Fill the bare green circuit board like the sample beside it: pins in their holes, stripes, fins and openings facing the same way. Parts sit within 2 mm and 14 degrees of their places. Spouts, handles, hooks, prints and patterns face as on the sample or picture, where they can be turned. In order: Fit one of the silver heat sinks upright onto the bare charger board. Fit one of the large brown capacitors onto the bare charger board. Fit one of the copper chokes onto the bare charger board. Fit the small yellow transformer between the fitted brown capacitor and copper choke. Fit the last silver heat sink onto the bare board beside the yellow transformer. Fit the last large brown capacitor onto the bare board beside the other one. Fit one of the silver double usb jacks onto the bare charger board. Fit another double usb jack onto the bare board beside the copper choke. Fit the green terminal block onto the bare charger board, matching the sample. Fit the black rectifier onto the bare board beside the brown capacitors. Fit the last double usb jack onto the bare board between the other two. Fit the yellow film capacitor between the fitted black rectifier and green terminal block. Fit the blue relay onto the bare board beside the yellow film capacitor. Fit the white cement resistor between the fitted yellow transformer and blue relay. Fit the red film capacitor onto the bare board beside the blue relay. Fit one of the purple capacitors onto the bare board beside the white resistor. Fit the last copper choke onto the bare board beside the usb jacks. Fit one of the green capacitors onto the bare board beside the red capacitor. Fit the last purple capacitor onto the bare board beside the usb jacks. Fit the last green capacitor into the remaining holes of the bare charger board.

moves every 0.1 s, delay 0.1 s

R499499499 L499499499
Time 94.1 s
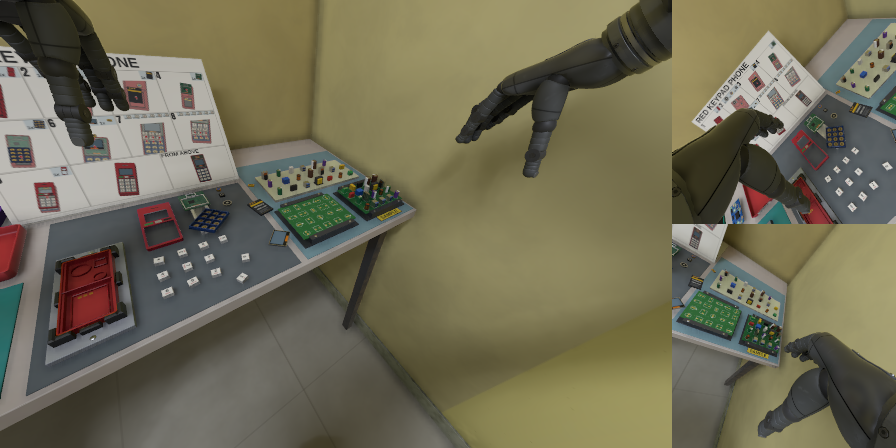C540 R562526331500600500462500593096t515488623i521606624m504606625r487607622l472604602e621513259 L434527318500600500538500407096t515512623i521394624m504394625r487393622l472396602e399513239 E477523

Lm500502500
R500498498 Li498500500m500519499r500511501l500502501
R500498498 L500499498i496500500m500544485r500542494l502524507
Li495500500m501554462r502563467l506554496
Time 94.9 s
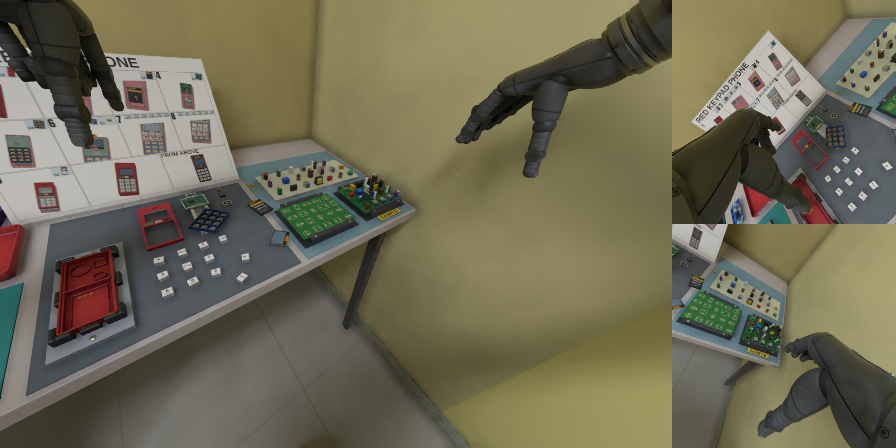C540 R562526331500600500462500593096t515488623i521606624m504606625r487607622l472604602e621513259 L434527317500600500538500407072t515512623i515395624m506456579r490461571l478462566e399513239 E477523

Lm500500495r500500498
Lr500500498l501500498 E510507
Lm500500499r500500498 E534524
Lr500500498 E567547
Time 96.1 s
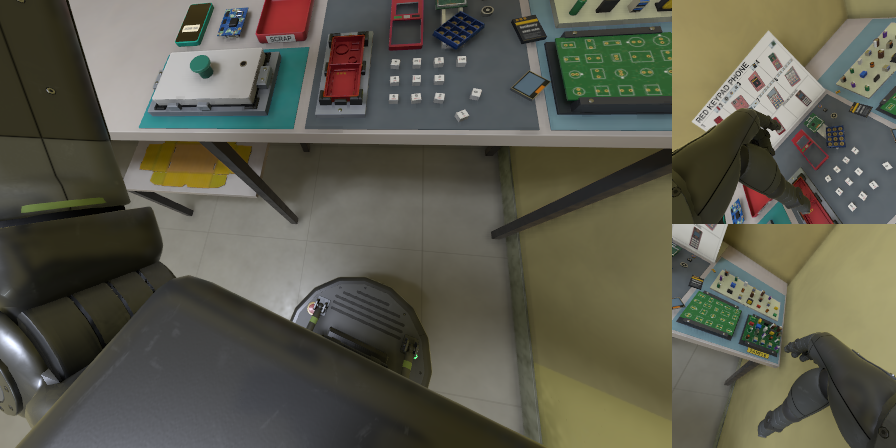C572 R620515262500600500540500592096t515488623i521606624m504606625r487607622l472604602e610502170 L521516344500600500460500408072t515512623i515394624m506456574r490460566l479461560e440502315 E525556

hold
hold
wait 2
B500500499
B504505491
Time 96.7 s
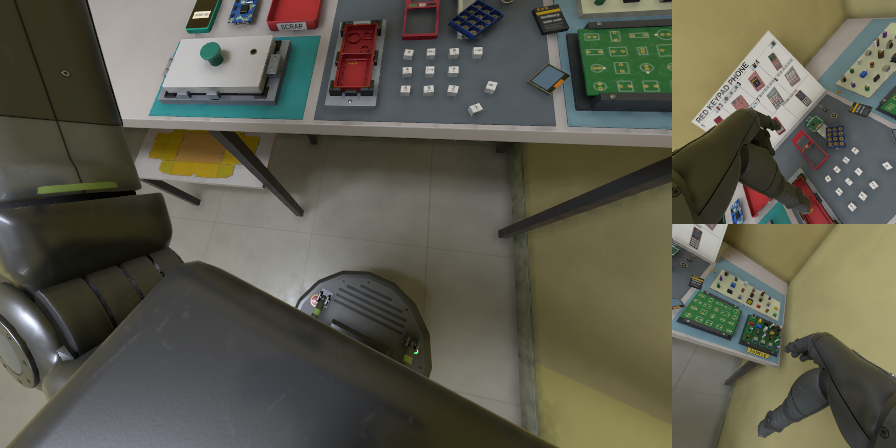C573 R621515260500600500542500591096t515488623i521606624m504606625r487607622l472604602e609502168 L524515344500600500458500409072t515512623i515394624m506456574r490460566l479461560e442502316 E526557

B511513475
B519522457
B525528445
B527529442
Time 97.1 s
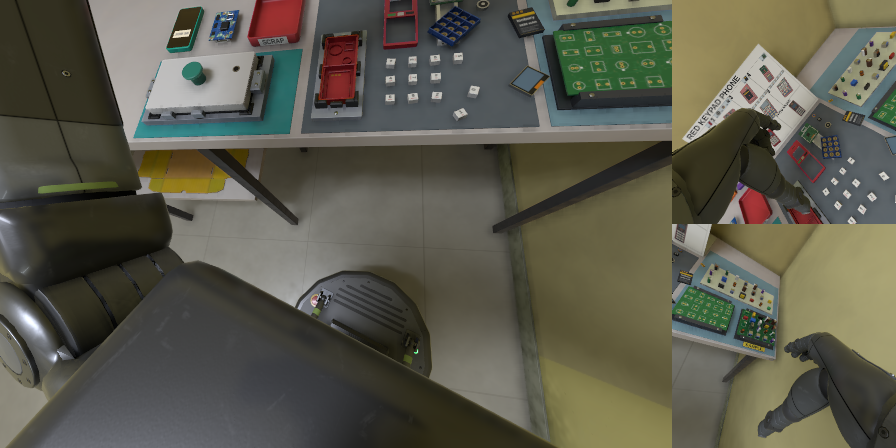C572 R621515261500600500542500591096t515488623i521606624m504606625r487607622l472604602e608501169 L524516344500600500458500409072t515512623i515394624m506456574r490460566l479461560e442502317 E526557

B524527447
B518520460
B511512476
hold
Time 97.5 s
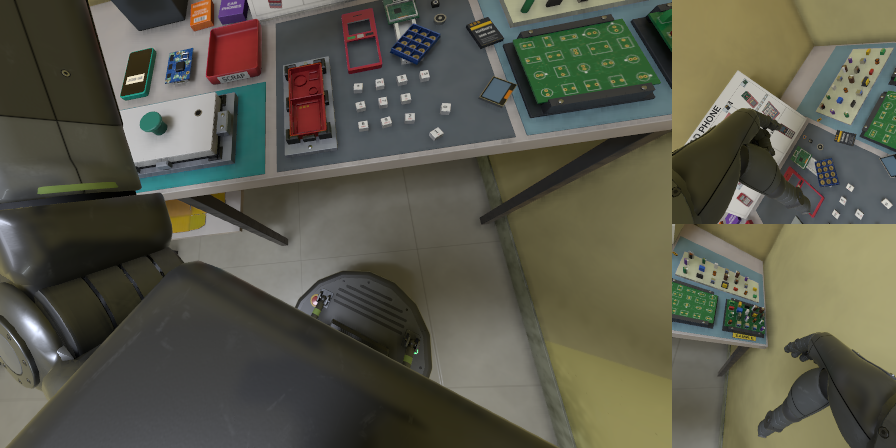C573 R621515260500600500542500591096t515488623i521606624m504606625r487607622l472604602e610502167 L524516344500600500458499409072t515512623i515394624m506456574r490460566l479461560e442501314 E526557

hold
hold
hold
hold
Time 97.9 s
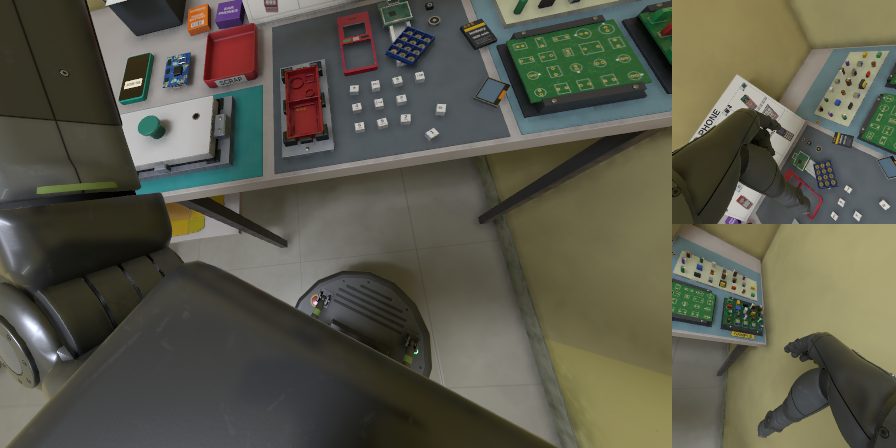C572 R621515260500600500542500591096t515488623i521606624m504606625r487607622l472604602e608502168 L524515344500600500458500409072t515512623i515394624m506456574r490460566l479461560e442501316 E526557

hold
hold
hold
hold
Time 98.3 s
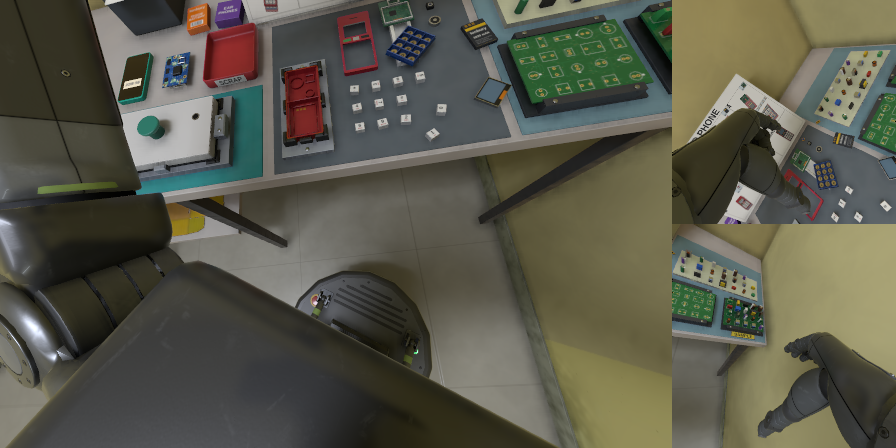C573 R621515260500600500542500591096t515488623i521606624m504606625r487607622l472604602e609501168 L524516344500600500458500409072t515512623i515394624m506456574r490460566l479461560e442502316 E526557

hold
L499500500
R499499500
Re501497500 Le500498500
hold
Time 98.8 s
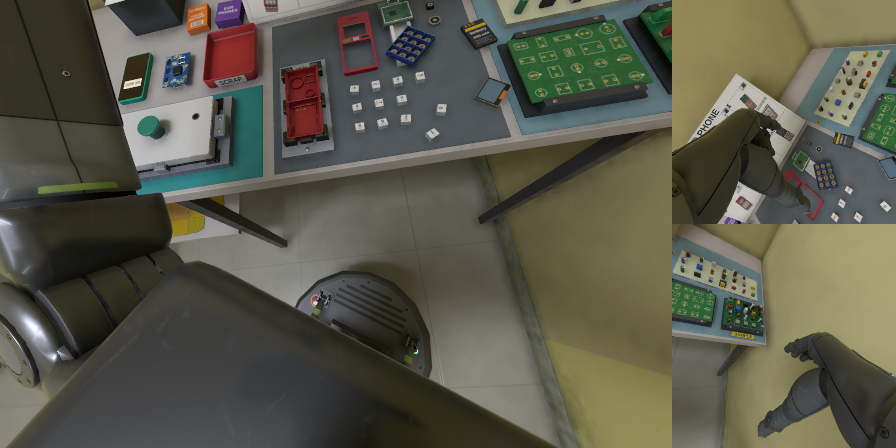C573 R621515260500600500542500591096t515488623i521606624m504606625r487607622l472604602e609502168 L524516344500600500458500409072t515512623i515394624m506456574r490460566l479461560e442502316 E526557

R498499499e500493497 L498499499e498495499
Re501491497 Le497495499
R499500500e501490496 L499499500e497492498
Re501490497 Le497493498
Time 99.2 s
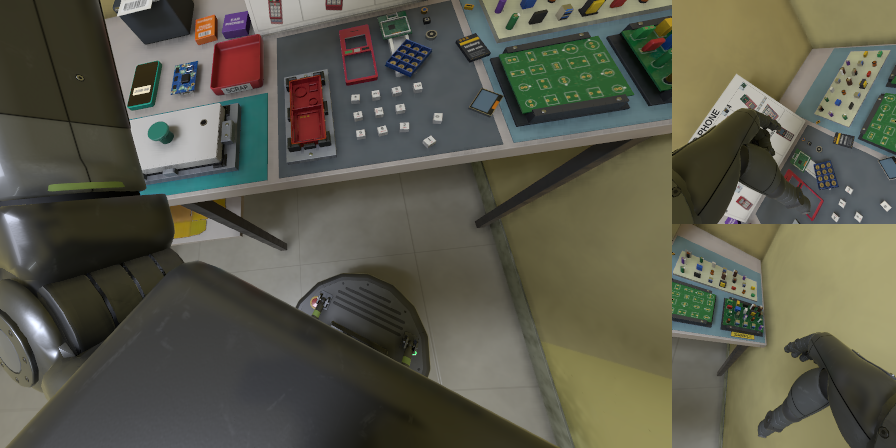C571 R623521263500600500542500591096t515488623i521606624m504606625r487607622l472604602e610504169 L526521347500600500458500409072t515512623i515394624m506456574r490460566l479461560e442504319 E526557

R499500500e501489496 Le497492498
Re501487496 L498500500e496491497
Re501486496 Le496490497
Re501485495 Le497489497
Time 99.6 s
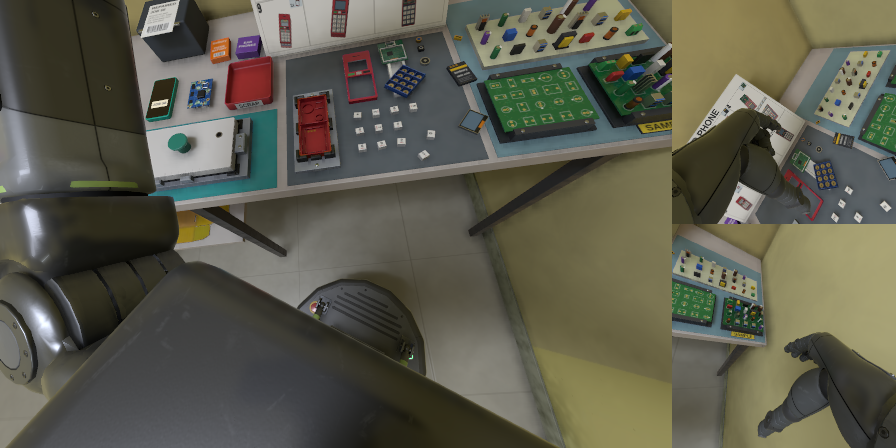C570 R625530267500600500543500590096t515488623i521606624m504606625r487607622l472604602e612507171 L528530352500600500457500409072t515512623i515394624m506456574r490460566l479461560e443508322 E526557

Re501484495 Le497488496
Re501483496 Le497487496
Re500482496 Le497487496
Re500482496 Le498488496
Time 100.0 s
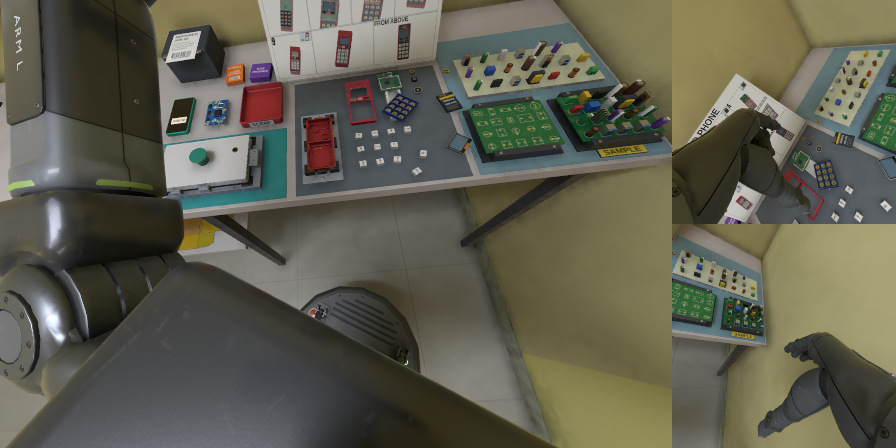C567 R627539272500600500543501590096t515488623i521606624m504606625r487607622l472604602e614511174 L531540357500600500457500410072t515512623i515394624m506456574r490460566l479461560e445514327 E526557

Re501483496 Le498488497
Re500481497 Le498487496
Re500481497 Le498487496
Re500482498 Le498488496
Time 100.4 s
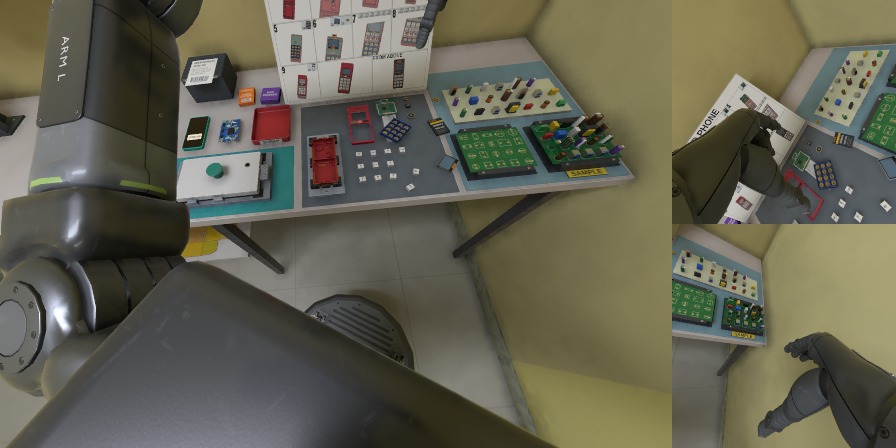C564 R631552278500600500543500590096t515488623i521606624m504606625r487607622l472604602e617513178 L535553363499600500457500410072t515512623i515394624m506456574r490460566l479461560e446519331 E526557

Re500482498 Le499488497
Re500482498 Le499488497
Re501482499 Le499488497
R498499499e501481499 L499499499e499487497
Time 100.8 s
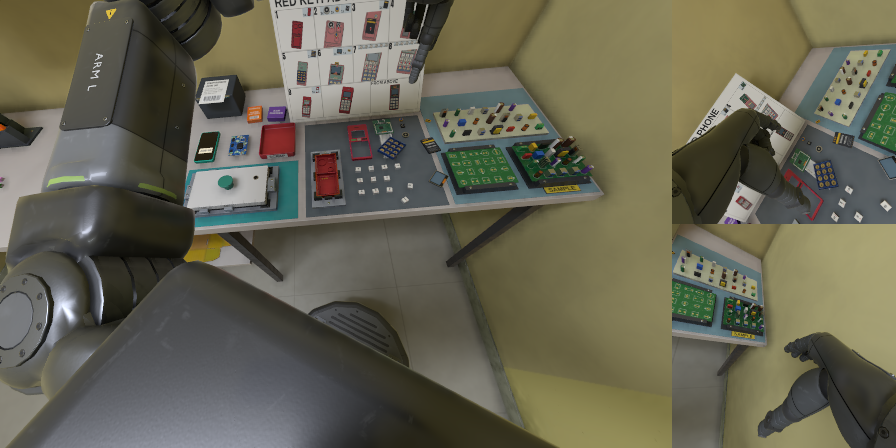C563 R633561282500600500544500590096t515488623i521606624m504606625r487607622l472604602e619516181 L537562367500600500457500410072t515512623i515394624m506456574r490460566l479461560e448524334 E526557

Re500480500 Le500486497
Re500481500 Le500488497
Re501483501 Le500489498
Re501482501 L498498500e500488497
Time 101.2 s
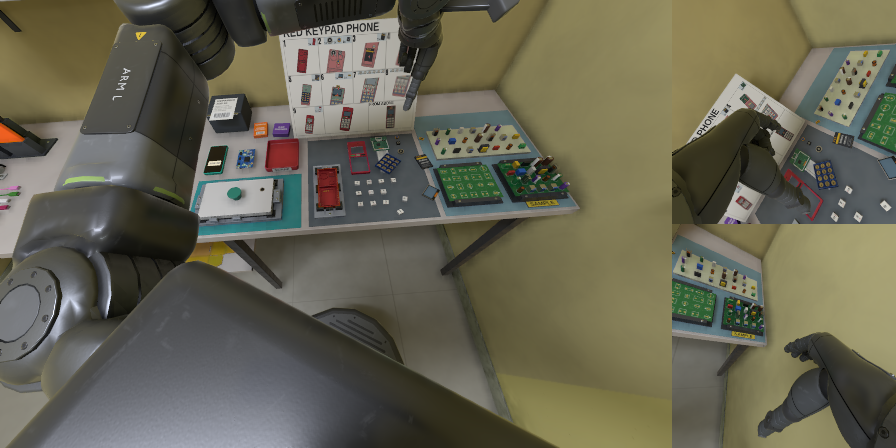C560 R635573286500600500544501590096t515488623i521606624m504606625r487607622l472604602e621517186 L539573372500600500456500410072t515512623i515394624m506456574r490460566l479461560e450529337 E526557

R499498499e501481502 Le500488498
Re501480502 Le500487498
Re501480503 Le501486498
Re501483503 L499499499e501489498
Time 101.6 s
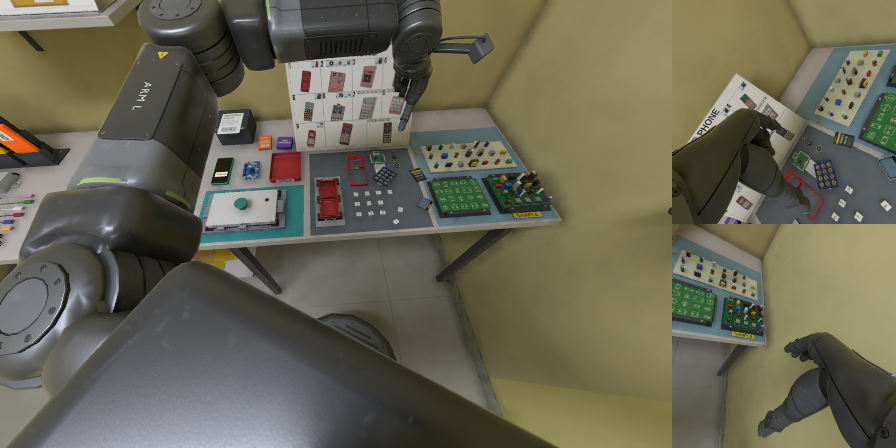C559 R636581289500600500544500590096t515488623i521606624m504606625r487607622l472604602e623519189 L541582375500600500456500410072t515512623i515394624m506456574r490460566l479461560e451534339 E526557

R498498500e501487503 Le501492499
Re501490502 L499498499e501493499
Re501491502 Le501494499
Re501492501 Le500494499
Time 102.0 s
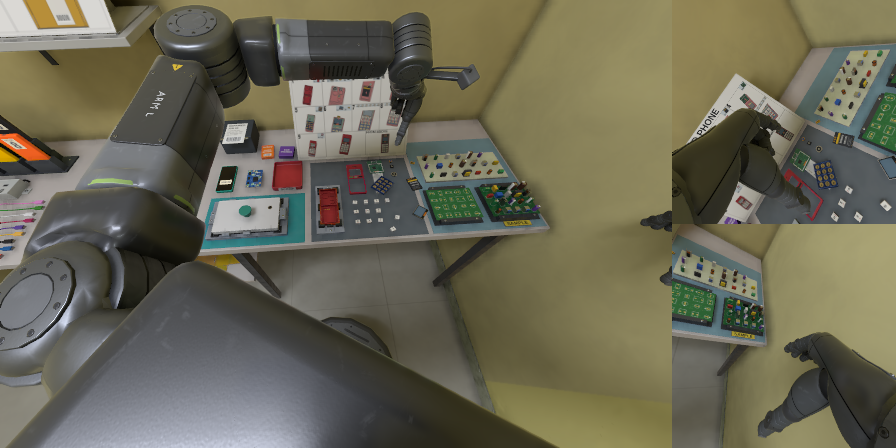C558 R637589291500600500544500590096t515488623i521606624m504606625r487607622l472604602e624520193 L542590376500600500456500410072t515512623i515394624m506456574r490460566l479461560e452537341 E526557

hold
Re500495501 Le500497500
hold
Re500496500 Le500497500
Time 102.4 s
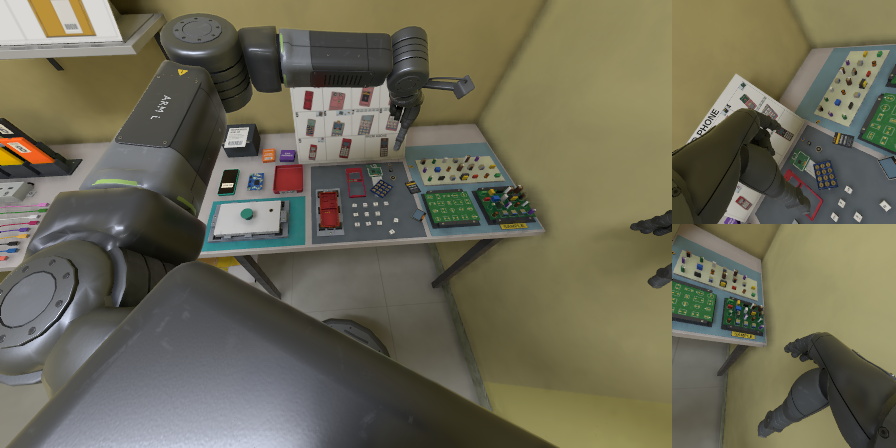C558 R637592291500600500544500590096t515488623i521606624m504606625r487607622l472604602e625521193 L542593377500600500456500410072t515512623i515394624m506456574r490460566l479461560e453538341 E526557

R499498499
hold
hold
hold
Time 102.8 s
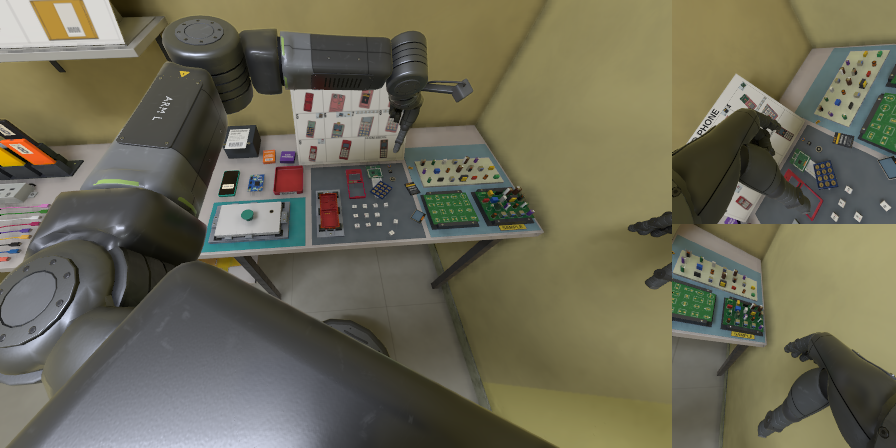C558 R638593291500600500544500590096t515488623i521606624m504606625r487607622l472604602e625521194 L542593377500600500456500410072t515512623i515394624m506456574r490460566l479461560e453539341 E526557

R496499499500499500500 L496498499t500498500i500501500
R492501499501498500500 L491498498500501500500t500493502i500507502
R483506499502495500500 L481500494500503500500t500488501i500512501
R474511499503492500500 L470501491500505500500t500485501i500515501
R465515498504489500500 L459502488500507500500i500512500
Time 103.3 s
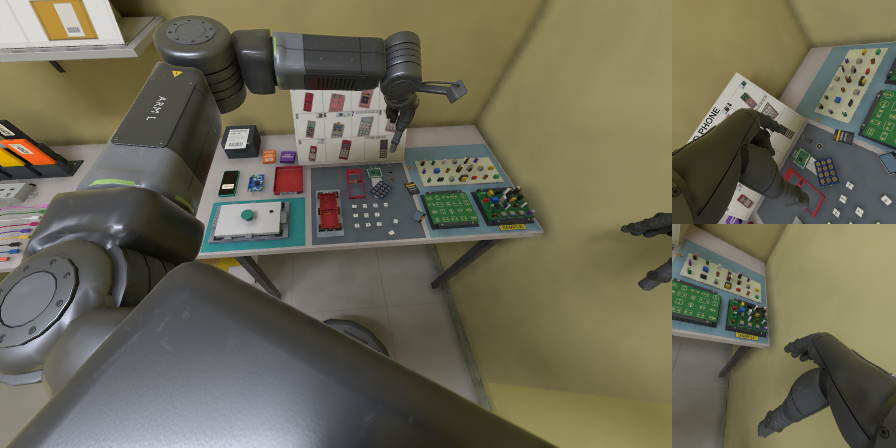C558 R632595291499600502539499592096t515488623i521606624m504606625r487607622l472604602e625524192 L536594375499600500453500411057t515502625i515405626m506456574r490460566l479461560e444539341 E526557

R459518498505486499500 L452502486500509499500t500490500i500512500
R457520498506486499500 L449503485500510500500t500489500i500512500e444502488
R457521499506486500500 L449503484500509500500t500489500i500512500e446502484
R458521499506485500500 L450503484499509500500t500490500i500512500e447505480
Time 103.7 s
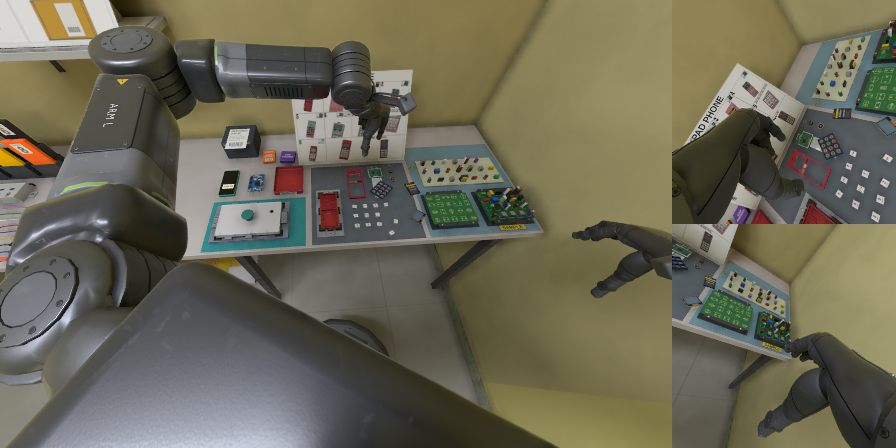C558 R618603291500600508522492597096t515488623i521606624m504606625r487607622l472604602e627529190 L519595370500600501443500418037t515490625i515419626m506456574r490460566l479461560e426540338 E526557

R457522498505485500500 L449504485499509500500t500491500i500505500e447506475
R458522498505485500500 L449503485499509500500t500491500i500505500e449506471
R458521499506485501500 L449503485500509500500t500497499i500507499r500500499
R458521499506486501500e506512517 L449503485500509500500t501484496i502521495m500500497r500500497l500500498
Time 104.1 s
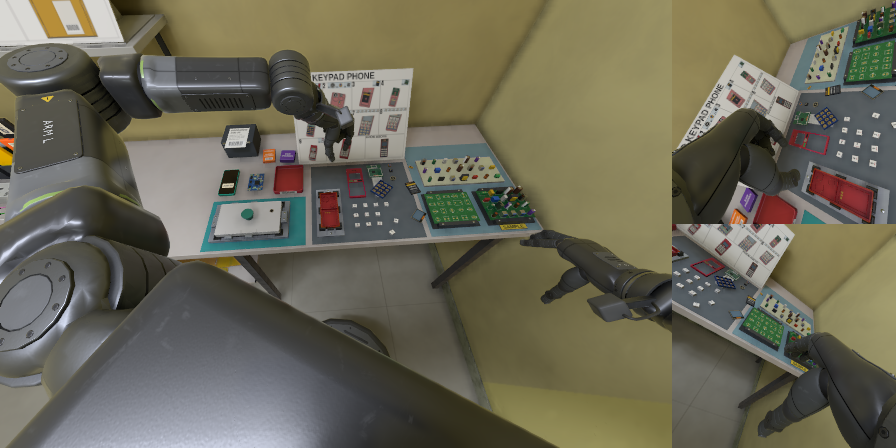C558 R600612291497599516499484599096t515488623i521606624m504606625r487607622l472604602e629536193 L497596363500600500433500426020t515478625i515429626m506456574r490460566l479461560e403542327 E526557

R459521499505486500500e505511525 L451504485499509501500t500497499i500502499m501500500r500500499l501500500
R463519499505487500500e504507527 L457503487499508501500t501487497i501508497m500500499r500500499l500500499
R469518499504489500500e502497535 L463503489500507500500t499506502i498490503m500500502r500500501l500500501
R472516499504490500500e500487544 L466502490500507500500i499492502r500500501
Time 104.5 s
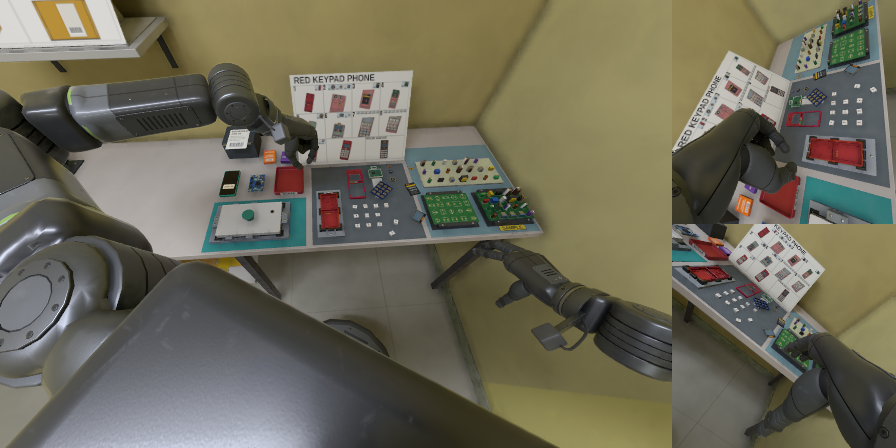C558 R580623291492597523477476594096t515488623i521606624m504606625r487607622l472604602e632540207 L474599356500600500423500436002t516466622i516442623m506456573r490460565l479461559e383548307 E526557

R473514500504490500500e495480556 L467502491500506500500m500500501
R476512500503491500500e490481558 L471502492499505500500
R485507500502494500500e490485542 L481502495499504501500
R493503500e494492522 L492500498
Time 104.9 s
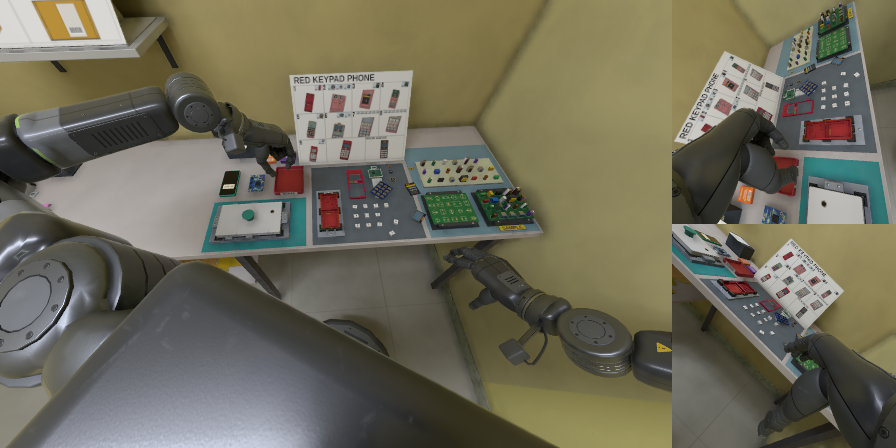C558 R570629291490596526465472589096t515488623i521606624m504606625r487607622l472604602e630534226 L462600353501600500418501443015t515474625i515433625m506456575r490460566l478461560e377550296 E526557

R499500500501499501500e497497508 L499499499
Re499499502 L501499499500500500500
hold
hold
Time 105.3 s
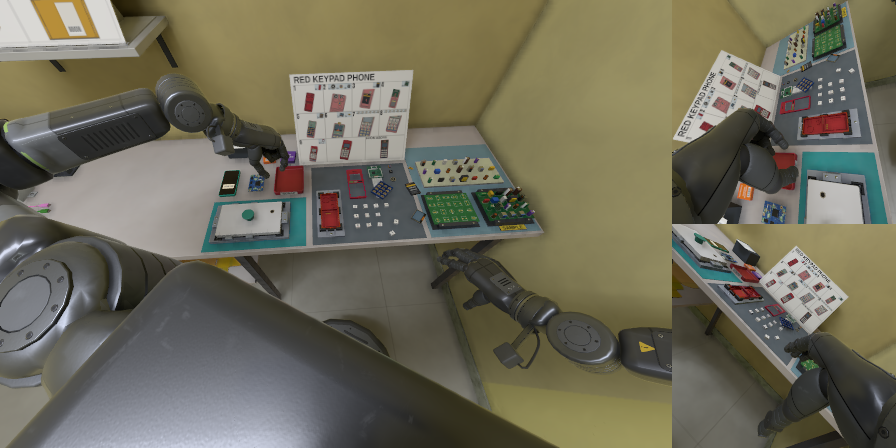C558 R568630290488595527463470588096t515488623i521606624m504606625r487607622l472604602e628532231 L459600352500600500417500444015t515475625i515432625m506456575r490460566l478461560e376551294 E526557

hold
L501499500
hold
L502498500
hold
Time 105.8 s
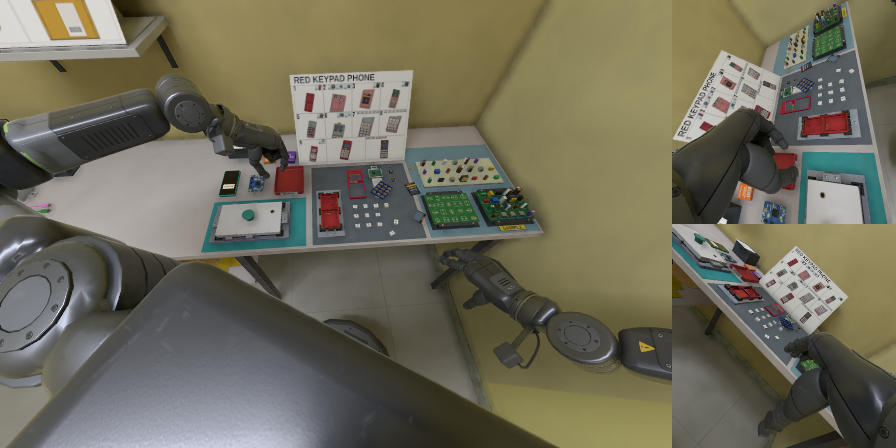C558 R568630291488595527463470588096t515488623i521606624m504606625r487607622l472604602e628532231 L459600352500600500417500444015t515475625i515432625m506456575r490460566l478461560e376551294 E526557

hold
hold
B504499495
B512498484
B523495469
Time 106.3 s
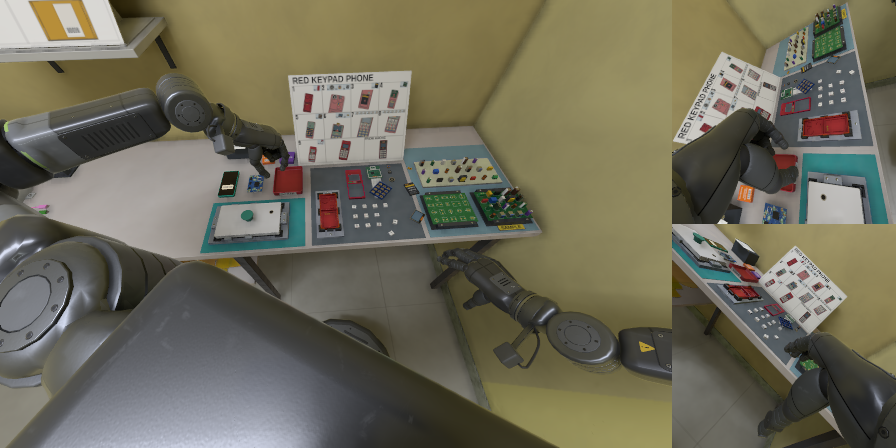C558 R568629291489595528463470588096t515488623i521606624m504606625r487607622l472604602e629532233 L460600352501600500417501444015t515475625i515432625m506456575r490460566l478461560e376551294 E526557

R504501504 B533493456
B541491445
R503501502 L503500502 B548489436
B551487431
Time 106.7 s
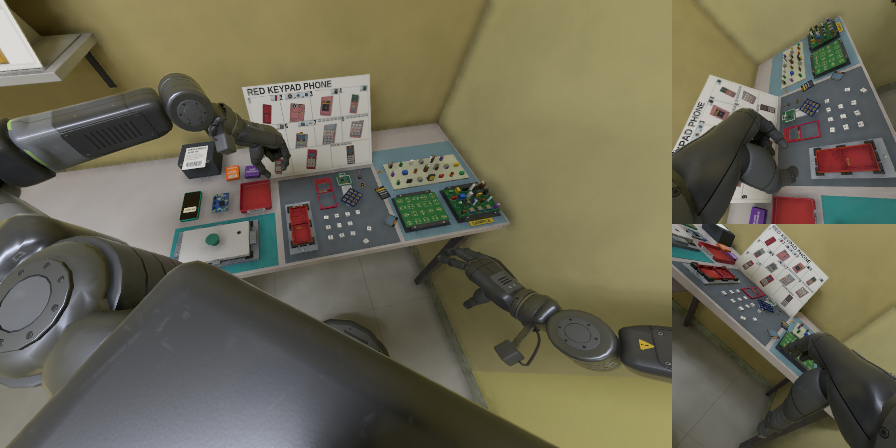C558 R569630291488595527463470588096t515488623i521606624m504606625r487607622l472604602e627532233 L460600353500600500417500444015t515475625i515432625m506456575r490460566l478461560e374550291 E526557

B553487428
B552487430
B549488434
B545489439
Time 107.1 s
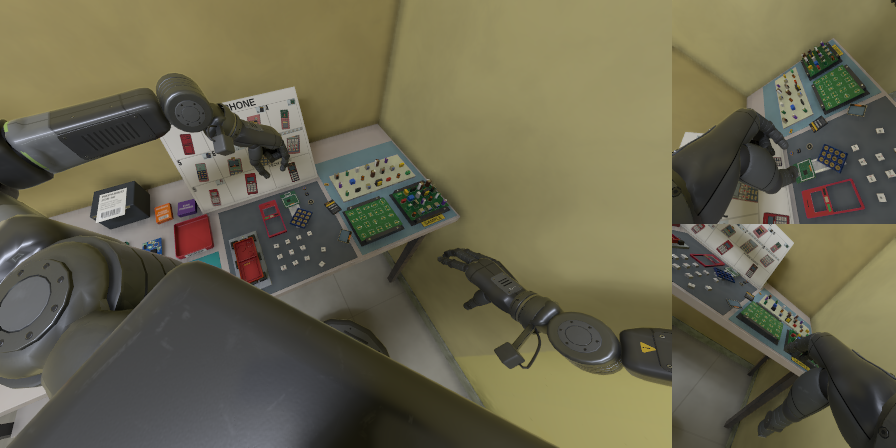C558 R568630290488595527463470588096t515488623i521606624m504606625r487607622l472604602e627532231 L460600352500600500417500444015t515475625i515432625m506456575r490460566l478461560e373551288 E526557

B537491450
B528493461
B518496475
B508499489
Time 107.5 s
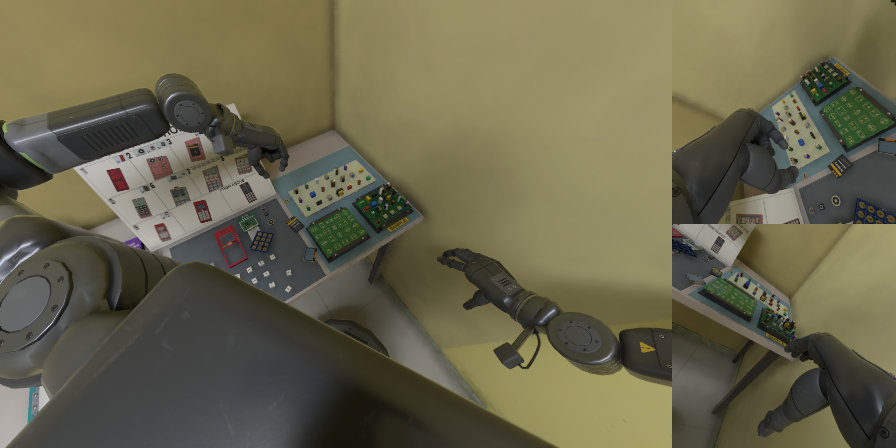C558 R567630290488595527463470588096t515488623i521606624m504606625r487607622l472604602e627532230 L459600351500600500417500444015t515475625i515432625m506456575r490460566l478461560e374551293 E526557

hold
hold
hold
hold
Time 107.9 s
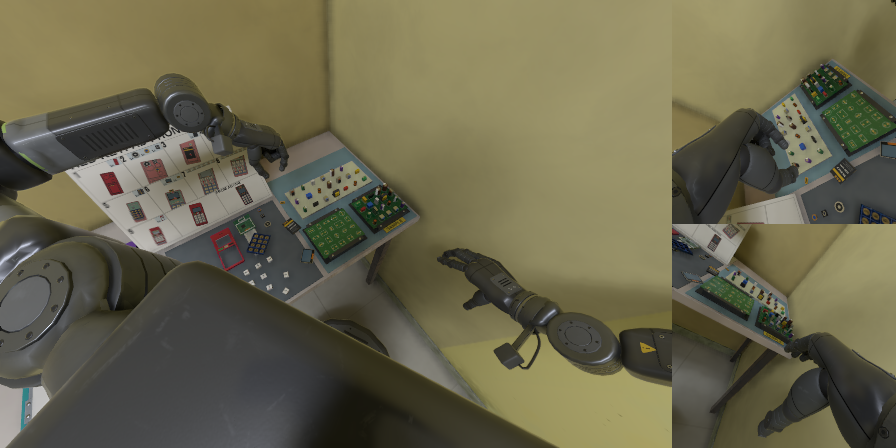C558 R568629291488595528463470588096t515488623i521606624m504606625r487607622l472604602e629532232 L460600352500600500417500444015t515475625i515432625m506456575r490460566l478461560e376551295 E526557

hold
hold
hold
hold
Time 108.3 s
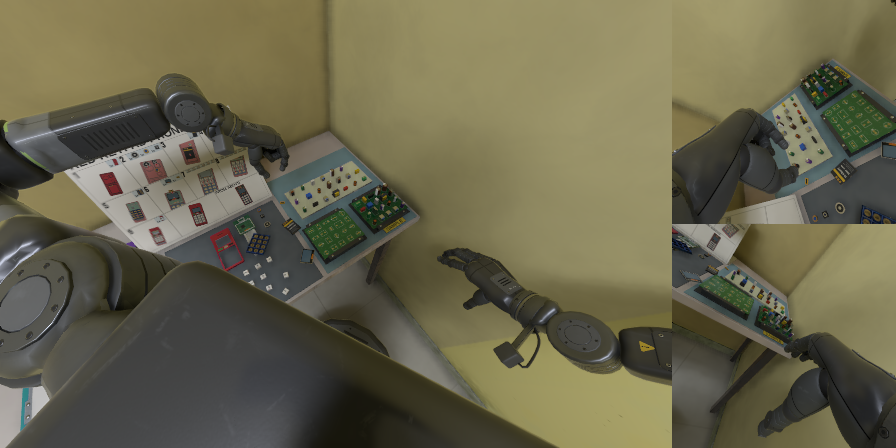C558 R568630291488595527463470588096t515488623i521606624m504606625r487607622l472604602e628532231 L459600352500600500417500444015t515475625i515432625m506456575r490460566l478461560e376551294 E526557

L500504501
L500512505
L501527518
L501543533
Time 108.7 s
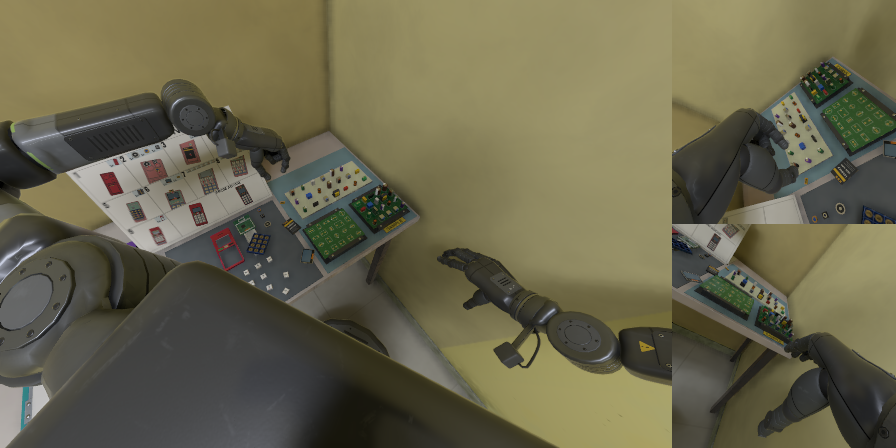C558 R568630291488595528463470588096t515488623i521606624m504606625r487607622l472604602e628532232 L460606356500600500417500444015t515475625i515432625m506456575r490460566l478461560e377550297 E526557

L500554545
L500558548
L500557537
L500550522
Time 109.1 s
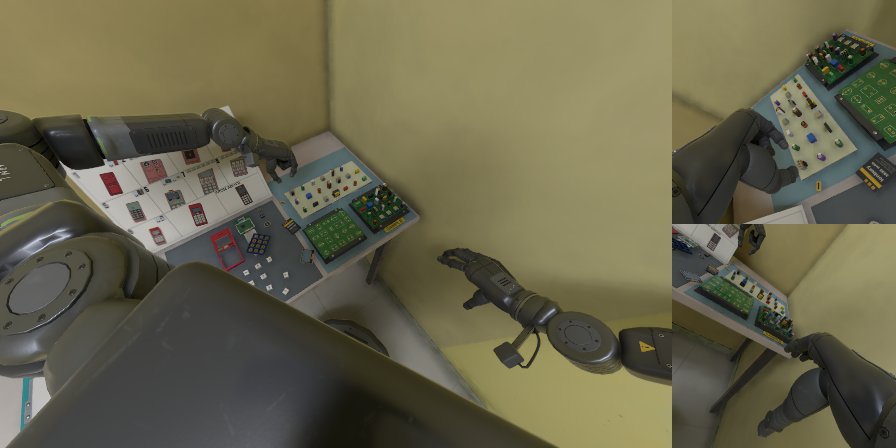C558 R568630291488595527463470588096t515488623i521606624m504606625r487607622l472604602e628532231 L460628372500600499417500444015t515475625i515432625m506456575r490460566l478461560e385551309 E526557

L500533509e513506514
L500516501e506502506
L500505499e502501502
Le500500500
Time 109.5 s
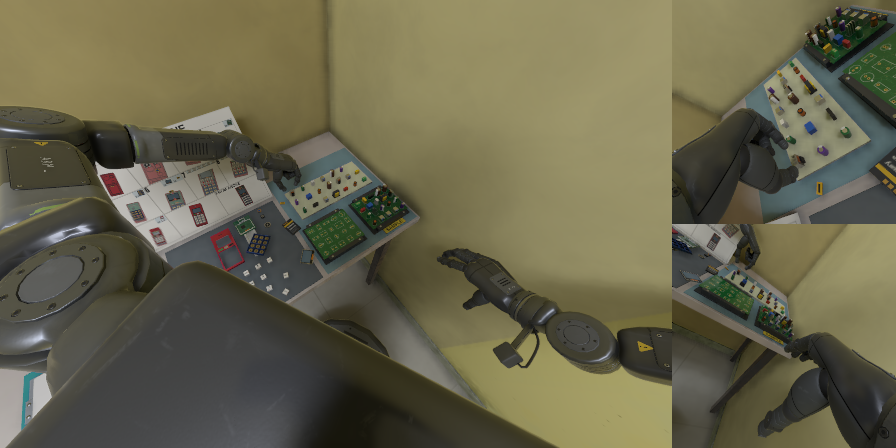C558 R568630291488595527463470588096t515488623i521606624m504606625r487607622l472604602e628532231 L459641376500600500417500444015t515475625i515432625m506456575r490460566l478461560e391554317 E526557

hold
hold
L501505500t500495500i499502500
L501510500t501493500i500504500
L501510500t500493500i500504500
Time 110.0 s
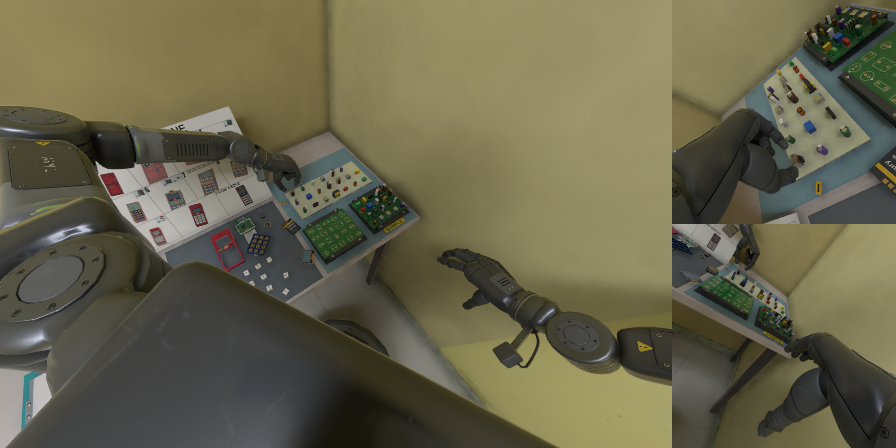C558 R568630291488595527463470588096t515488623i521606624m504606625r487607622l472604602e628532231 L459642376500600500417500444014t515474625i515433625m506456574r490460566l478461560e392555317 E526557

L501508500t500494500i500505500
L500506500t500495500i500504500
L500503499t500499500i500505500
Lt500496498i500503499
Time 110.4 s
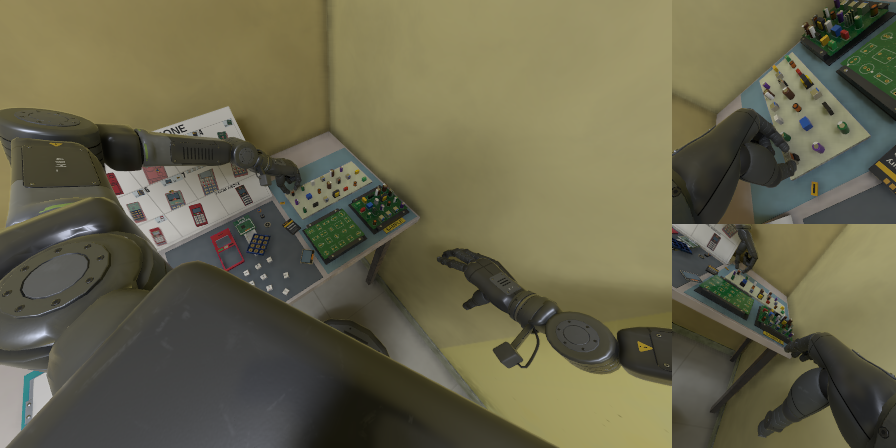C558 R568630291488595527463470588096t515488623i521606624m504606625r487607622l472604602e628532231 L460646377500600500417500444004t515466625i515438626m506457574r490460566l478461560e393556318 E526557

Lt501492497i501507498m500500498r500500498l501500498
Lt501488496i502510496m500500497r500500497
L500500500i502511497m500500497r500500497l501500497
L500496499m500500497r500500497
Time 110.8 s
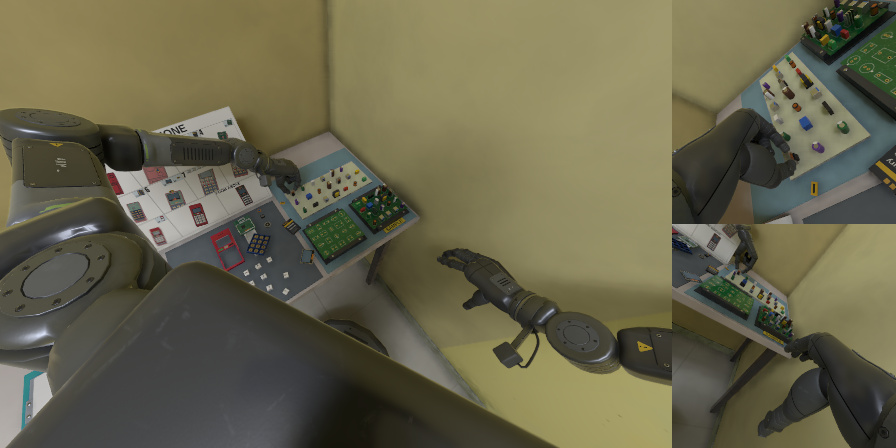C558 R568630291488595527463470588096t515488623i521606624m504606625r487607622l472604602e628533231 L460647377500600500417500444003t515466624i516439625m506456572r490460564l479461558e393556318 E526557

L501492499i501510497m500500497r500500497l501500498
L503485498500502500500t501490497i501509497m500500497r500500497l500500498
L507480496500506500500t501493498i501505498m500500497r500500497l500500498
L516485490500515500500
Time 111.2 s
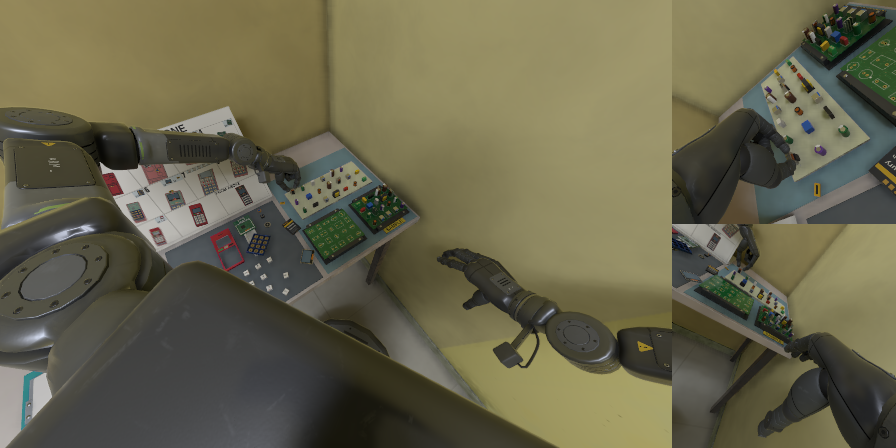C558 R568630291488595527463470588096t515488623i521606624m504606625r487607622l472604602e628532231 L461641376500600500415500447003t515465624i516439625m507456568r490460560l479461555e392555317 E526557

L525493484500524500500m500500498r500498499l500499499
L533498480500531500500e516504515
L538499478500535500500
L540498477500536500500
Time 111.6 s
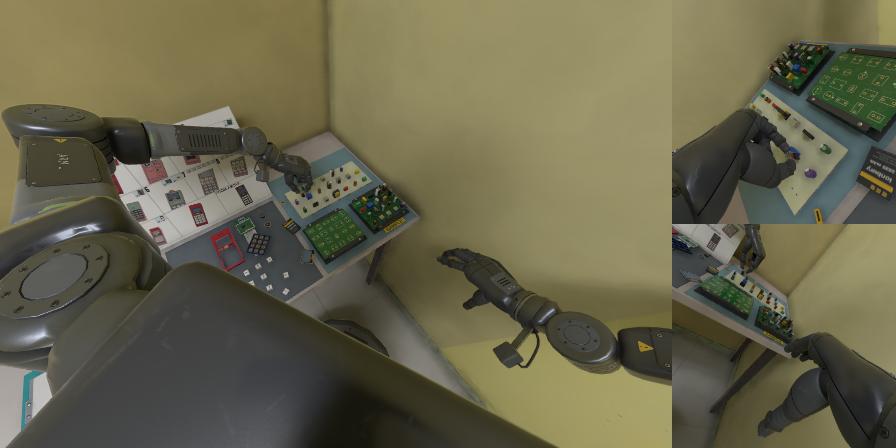C558 R568630291488595527463470588096t515488623i521606624m504606625r487607622l472604602e628532231 L472639369500600500402500482003t515465624i516439625m507456566r490459559l479460554e395556321 E526557

L540499476500537500500
L539499476500537500500
L539499476500537500500e539507522
L539499476500537500500e543505521
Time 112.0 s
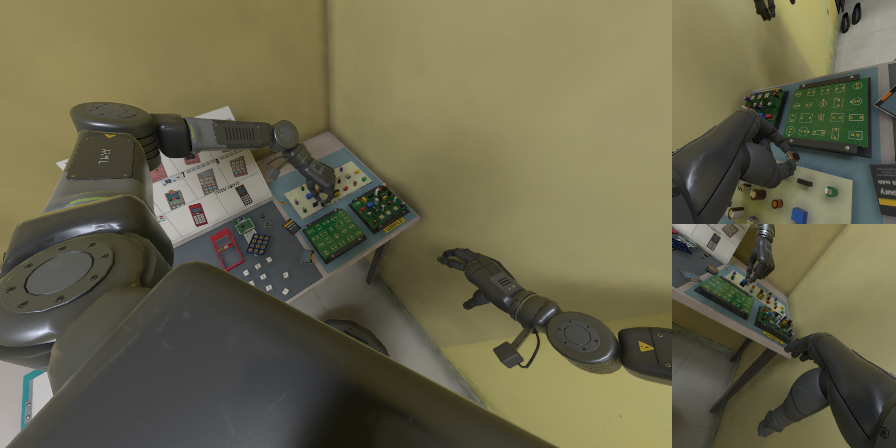C558 R568630291488595527463470588096t515488623i521606624m504606625r487607622l472604602e628532231 L491639357500600500410500544000t516461623i517443624m507456566r490459559l479460554e413560332 E526557

L537500478500535500500t500497499i500503499m500500501e546505519
L533503480500531500500t499505502i499496502m499500508r500501507l500501506
L525506484500525500500t499503502i499498502
L515506490500515500500t499501502i499500502m500500506
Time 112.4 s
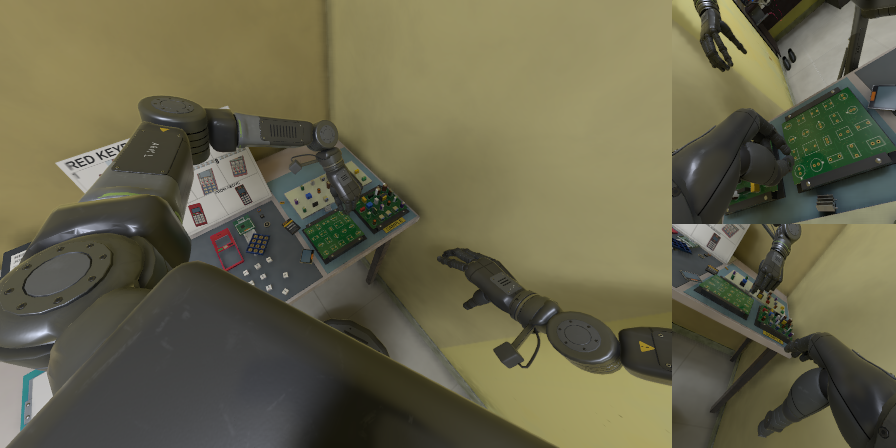C558 R568630291488595527463470588096t515488623i521606624m504606625r487607622l472604602e628532231 L504640349500600500437500577000t515461623i516442625m506457571r490459563l479461557e427562337 E526557

L506504495501506500500t500497501i500504501
L501502498t500496500i501506500
L499500499500500500500i501506499
Lt500494498i501507498m500500499
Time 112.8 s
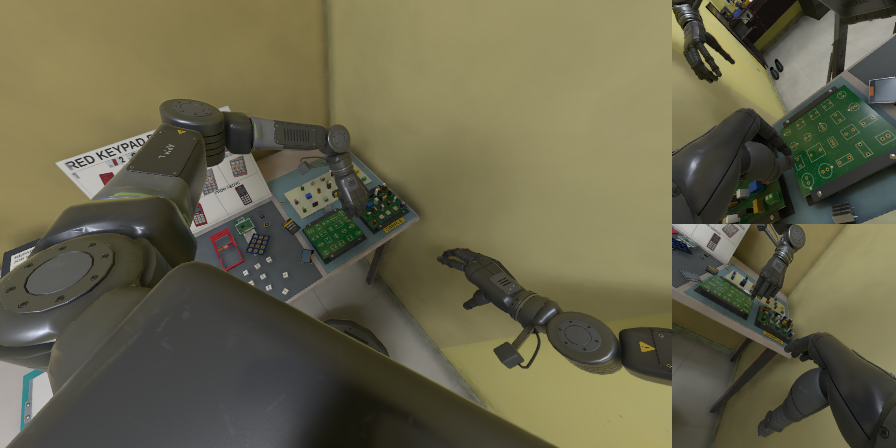C558 R568630290488595527463470588096t515488623i521606624m504606625r487607622l472604602e628532231 L507642348500600500444500583000t515459625i516446626m506457574r490460566l478461559e434564339 E526557

Lt501490497i502510497m500500497r500500497l501500498
Lt501489496i502510496r500500498
L499498500500498500500t501498498i501502498m500500499
L497496501500496501500t500513500i498488500m500500501r500500501l500500501
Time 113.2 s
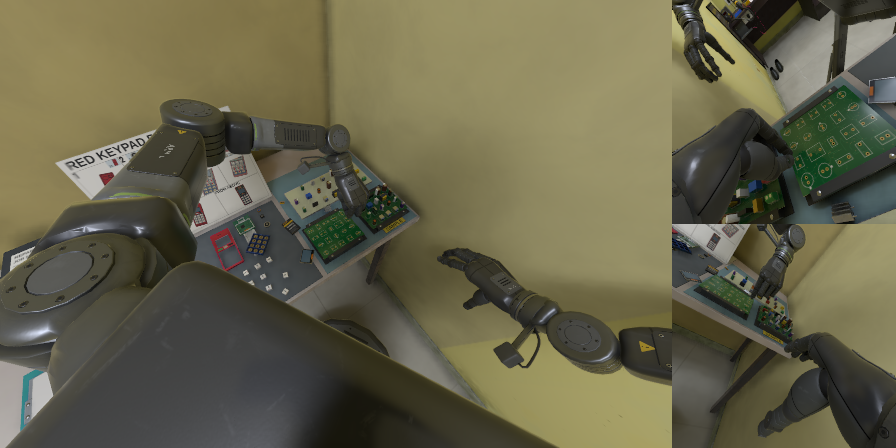C558 R568630291488595527463470588096t515488623i521606624m504606625r487607622l472604602e628532231 L507642348500600500444500583000t515458624i517447625m506457572r490460564l479461558e433564339 E526557

L495496503499490502500t500522500i498480500m500500502r500500502l500500502
L493497504498484502500m500500502
L491498506497479503500t500511500i499490500
L490499507496476503500
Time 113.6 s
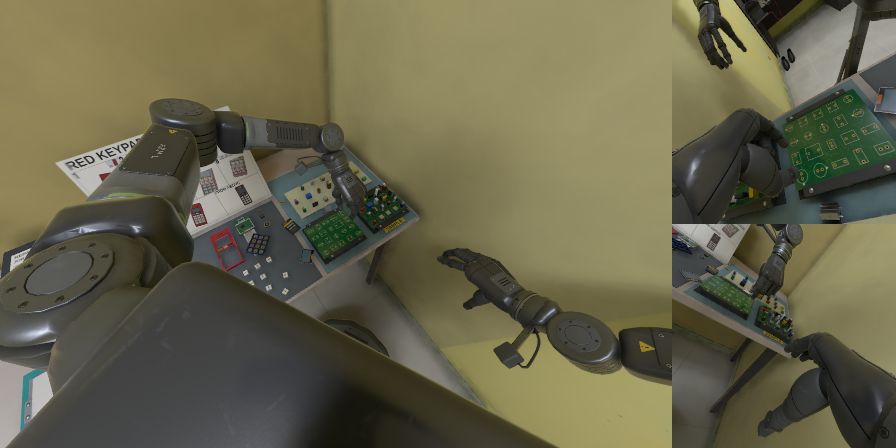C558 R568630291488595527463470588096t515488623i521606624m504606625r487607622l472604602e628532231 L505641349497600498430500571020t515478624i515429625m506457574r490460566l479461560e430564338 E526557

L490500508496475503500e482495495
L490499508496476502500e484494496
L490498508495476502500
L489499508495476501500
